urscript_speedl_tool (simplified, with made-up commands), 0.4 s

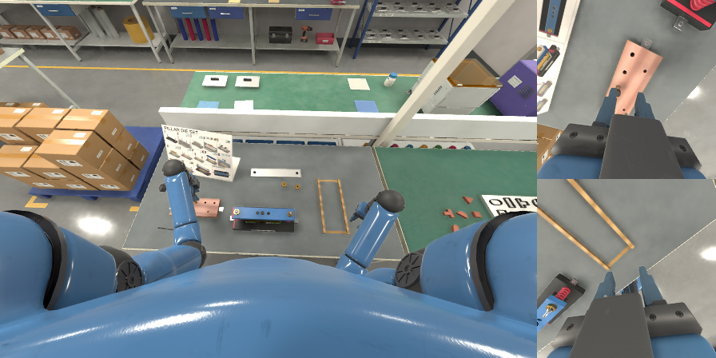R 383 748 221, 0 100 0, 82 0 -57, 45. L -350 783 364, 1 100 0, 19 0 -98, 34. Base. Head 0 60. Camera 928, 0 87 50, 100 0 0

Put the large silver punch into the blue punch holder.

right: speedl(in_tool([0.000, 0.000, 0.000, 0.00, 0.00, 0.00]), a=5)
right: rq_move(134)
left: speedl(in_tool([-0.082, -0.038, 0.079, 0.00, 0.02, -0.09]), a=5)
left: rq_move(162)
set_base([0.000, 0.000, 0.000])
set_head([0.00, 0.00])
